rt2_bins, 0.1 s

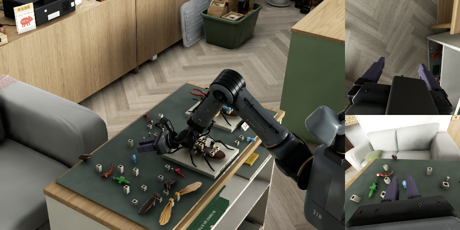R 341 -762 938, 63 -66 -40, -72 -69 1, 23. L 462 -37 707, 0 0 -100, 0 -100 0, 94. Base. Camera 1135 634 2110, -47 -70 -54, -84 55 2

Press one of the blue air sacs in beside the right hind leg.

0 129 127 127 131 128 118 192 128 128 128 128 128 128 0 128 128 128
